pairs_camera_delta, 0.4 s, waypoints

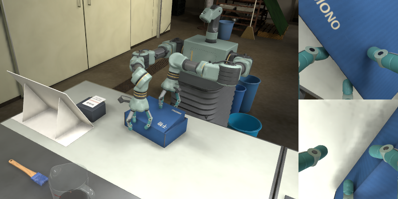R -59 122 1247, -11 90 42, 65 -26 72, 72, tips 0 -44 146, 38 22 147, -38 22 147. L 85 32 1363, -23 93 27, -61 8 -79, 65, tips 0 41 145, 35 -21 146, -35 -21 146. Base. Camera 803, 4 -87 -49

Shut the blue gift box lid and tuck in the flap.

R: position x=+1 y=+1 z=+1 rotation rx=+0.0 ry=+0.1 rz=+0.1 grip=+3 thumb thumb_x=+0 thumb_y=+0 thumb_z=+0 index index_x=+1 index_y=+4 index_z=+0 middle middle_x=+0 middle_y=+1 middle_z=-1 | L: position x=+4 y=+1 z=+7 rotation rx=+10.9 ry=+4.9 rz=-7.7 grip=+5 thumb thumb_x=+0 thumb_y=+4 thumb_z=+2 index index_x=+3 index_y=-2 index_z=+1 middle middle_x=-3 middle_y=-1 middle_z=+1 | base forward=+0 left=+0 turn_left=+0.0
